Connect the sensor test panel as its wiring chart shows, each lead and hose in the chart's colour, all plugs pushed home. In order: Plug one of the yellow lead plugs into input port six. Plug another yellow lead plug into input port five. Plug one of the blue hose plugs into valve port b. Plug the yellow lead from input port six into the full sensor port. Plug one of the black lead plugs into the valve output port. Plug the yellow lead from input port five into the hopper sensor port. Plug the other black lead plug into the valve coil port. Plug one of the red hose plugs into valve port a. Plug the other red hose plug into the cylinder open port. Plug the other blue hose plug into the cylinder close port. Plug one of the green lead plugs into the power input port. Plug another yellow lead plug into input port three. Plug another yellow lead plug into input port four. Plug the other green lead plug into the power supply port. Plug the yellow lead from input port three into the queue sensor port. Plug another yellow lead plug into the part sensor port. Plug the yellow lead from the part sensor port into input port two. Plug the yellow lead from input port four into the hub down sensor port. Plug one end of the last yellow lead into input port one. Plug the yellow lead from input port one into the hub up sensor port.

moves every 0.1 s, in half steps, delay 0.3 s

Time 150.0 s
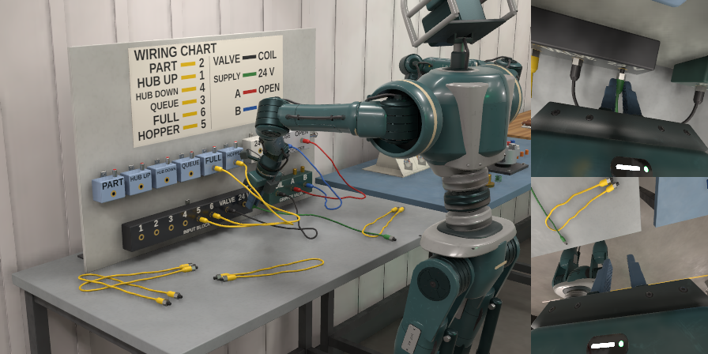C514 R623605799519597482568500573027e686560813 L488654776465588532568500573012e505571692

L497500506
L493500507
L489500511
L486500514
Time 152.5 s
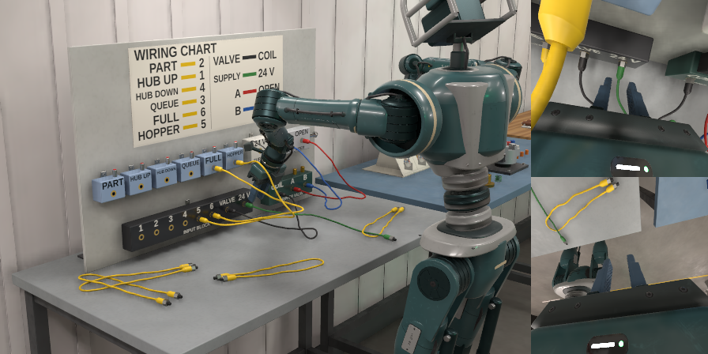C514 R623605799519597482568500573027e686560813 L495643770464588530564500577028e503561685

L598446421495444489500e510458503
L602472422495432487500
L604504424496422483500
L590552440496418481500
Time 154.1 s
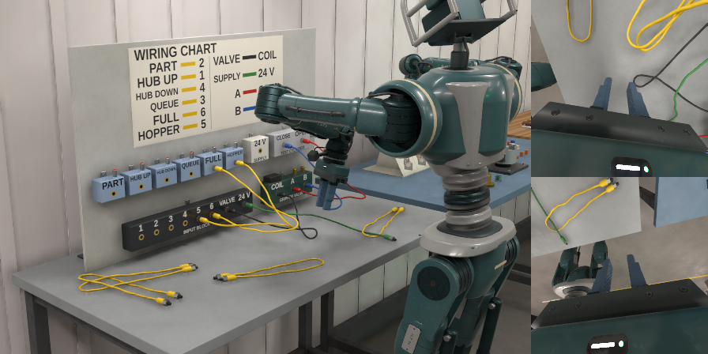C514 R623605799519597482568500573027e686560813 L539644737477597488457500590028e505563691

B501505500
B501509500
B501513500
B501517500
B502521500
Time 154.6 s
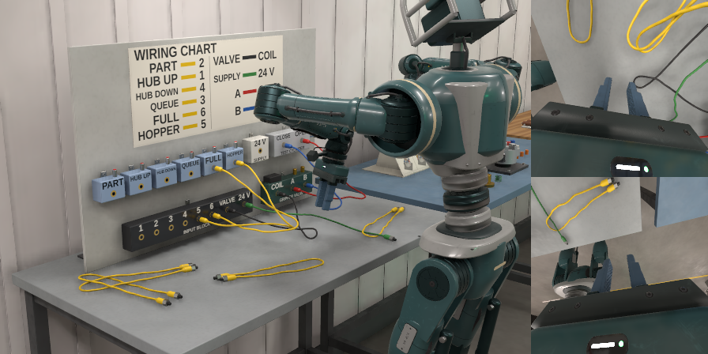C514 R622605798519597482568501573027e685560812 L538644735477597488457500590028e504563690

B503524501
B503526501
B503529500
B503531500
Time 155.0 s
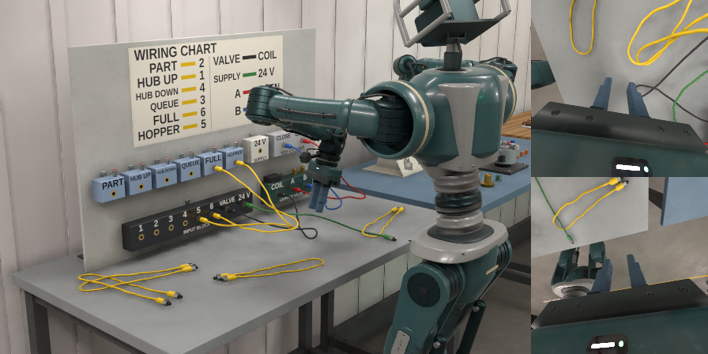C514 R615605792519597482568501573027e678560806 L531644730477597488457500590028e497563684

B503534500
B503536501
B504538501
B504539501
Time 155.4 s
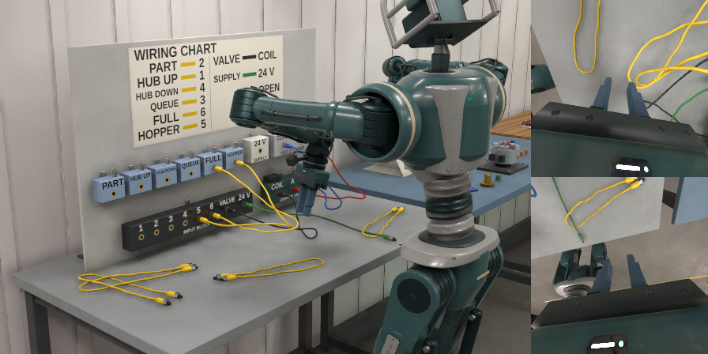C514 R605605783519597482568500573027e668560798 L522644721477597488456500590028e488563676

B504540500
B504540500
B504540500
B504539501
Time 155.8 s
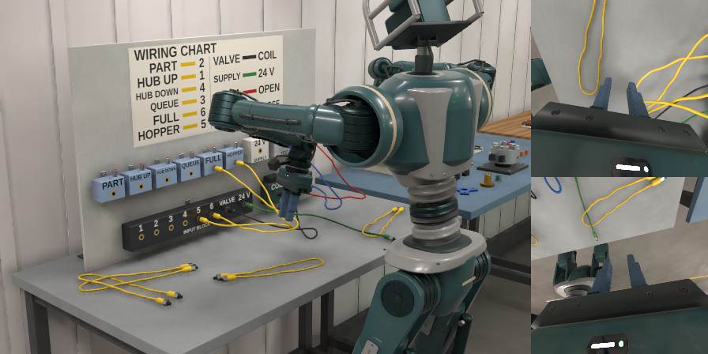C514 R593605772519597482568500574027e656560787 L509644710477597488456500590028e475563664

B504538501
B504538500
B503537500
B503535500
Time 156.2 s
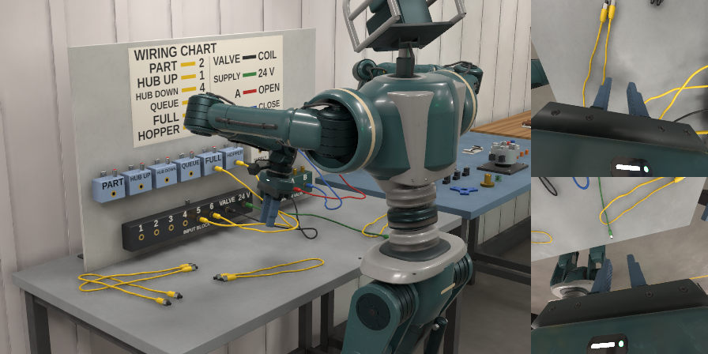C514 R580605761519597482568500574027e643560776 L497644699477597488456500590028e463563653

B503533501
B503531501
B503528500
B503525500
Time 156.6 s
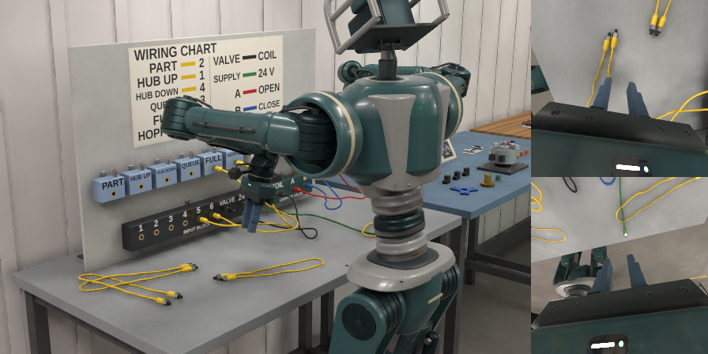C514 R569605751519597482568500574027e632560766 L485644689477597488456500590028e452563643

B502522500
B501519500
B501515500
B501511501
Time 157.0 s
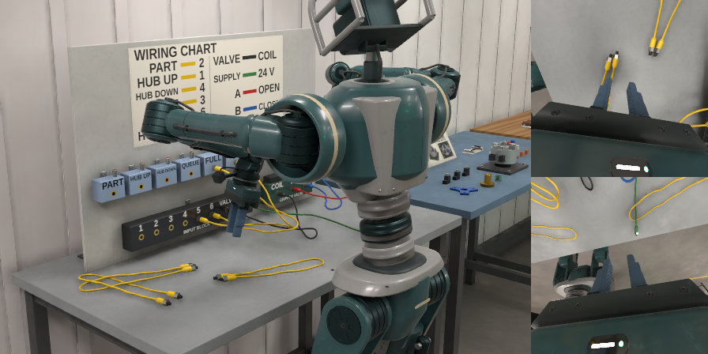C514 R560605744519597482568500574027e623560759 L477644681477597488456500590028e443563636

B501507501
hold
hold
hold
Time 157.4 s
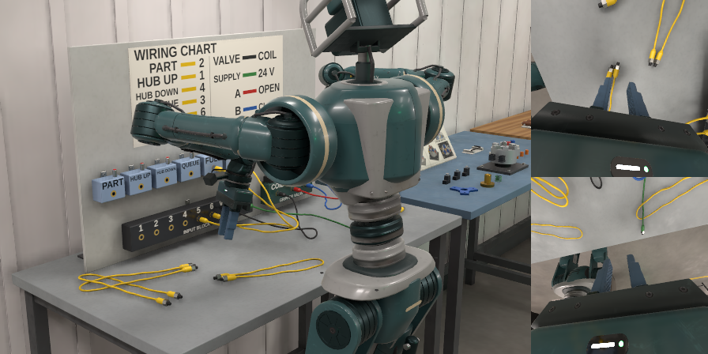C514 R556605741519597482567500574027e620560755 L473644678477597488456500590028e440563632

hold
hold
L498532498
L498562496
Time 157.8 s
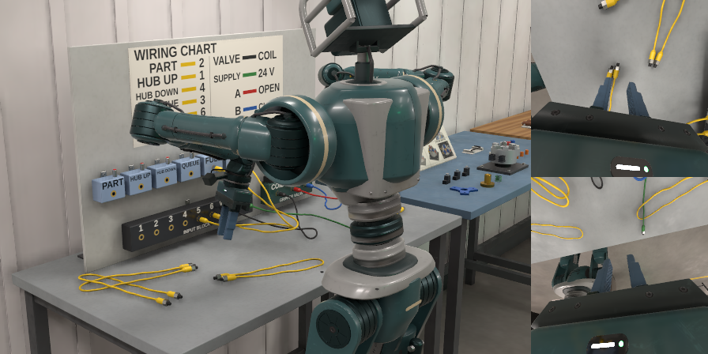C514 R557605741519597482567500574027e620560755 L473644678477597488456500590028e440563632

L501574494
L501564494
L500540496502500500500
hold
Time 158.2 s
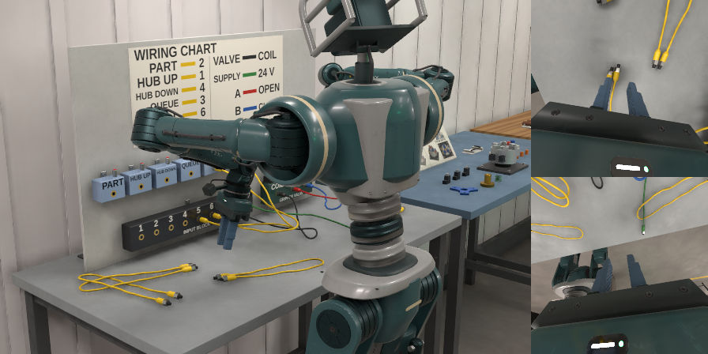C514 R556605741519597482567500574027e620560755 L473654677477597488456501590028e440569633

hold
hold
hold
L483510492500500500484
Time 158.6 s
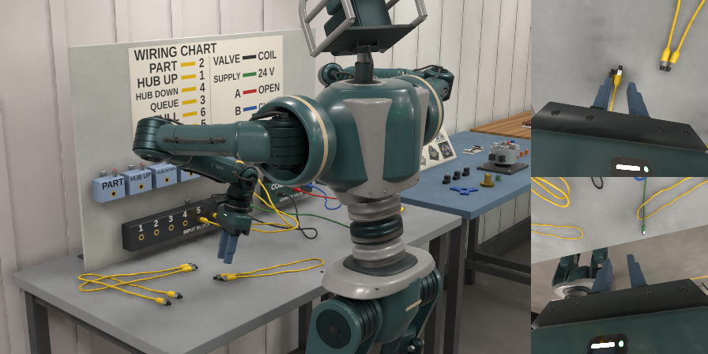C514 R556605741519597482567500574027e620560755 L473659676477597489456500590028e440572634

L466518482500502500500
L457524475500504500500
L458524479500504500500
L473532487
L491536495
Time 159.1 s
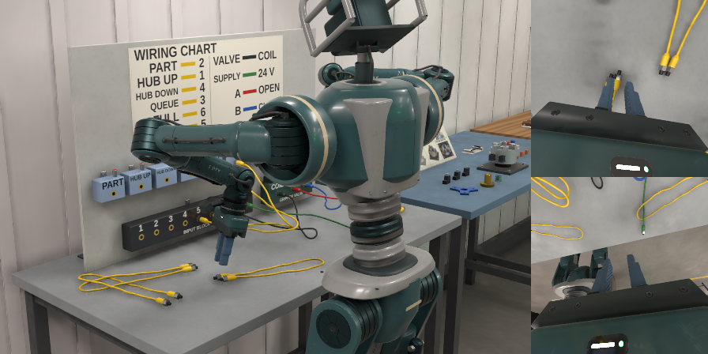C514 R556605741519597482567500574027e620560755 L468661674477597489457500590012e438573629

L502532498
L502520502500500500508
L511510505
L517502508500500500523
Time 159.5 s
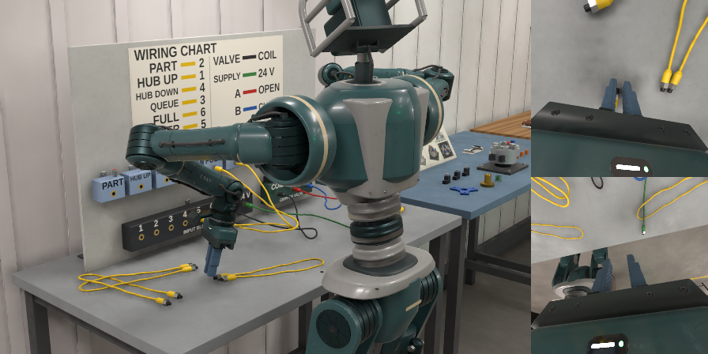C514 R556605741519597482567500574027e620560755 L464668672477597489458500591012e438576627

L513500506
hold
hold
L502500502500500500490
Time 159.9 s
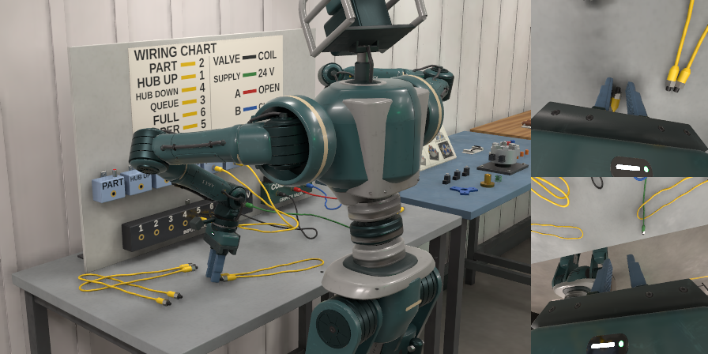C514 R556605741519597482567500574027e620560755 L466670673477597489458500591033e439578629

L513500508
L525500511
L531500514
L529500513
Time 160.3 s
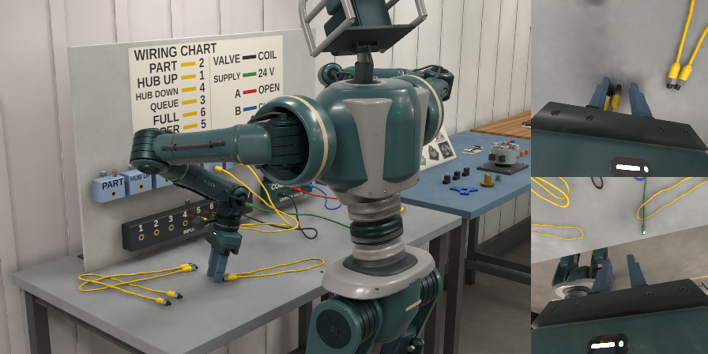C514 R556605741519597482567500574027e620560755 L467670673477597489458500591035e440578630

L519500508
L508500503
hold
hold
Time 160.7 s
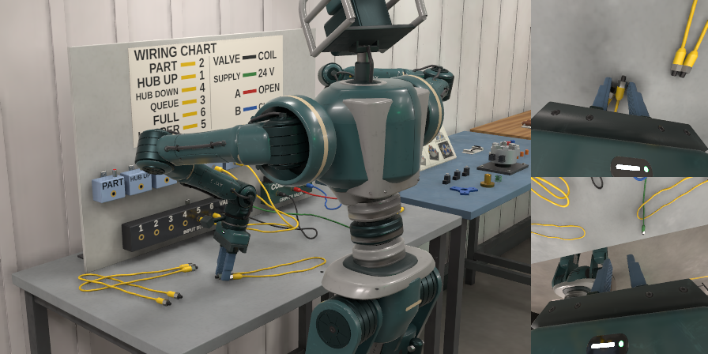C514 R556605741519597482567500574027e620560755 L473670676477597489458500591025e442579634

hold
L503502504
L507504509500498500500
L511504511500496500500
L511504511500496500500
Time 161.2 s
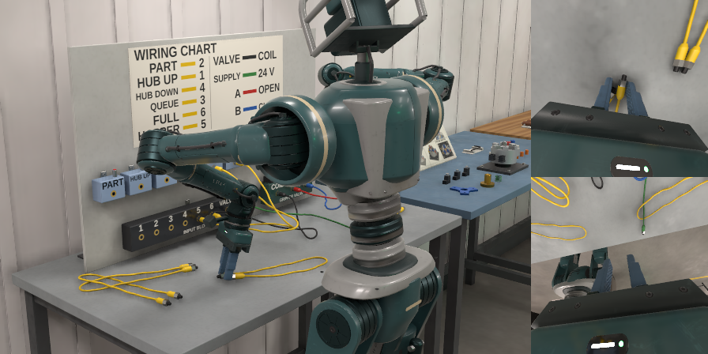C514 R556605741519597482567500574027e620560755 L473670676477597489458500591025e442580635

hold
L505504505
L504504502502500498475
hold
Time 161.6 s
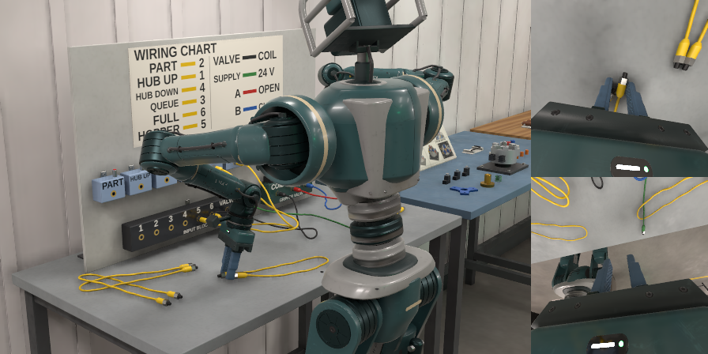C514 R556605740519597482567500574027e619560755 L475670678476596488456500590025e443581637

hold
hold
hold
hold
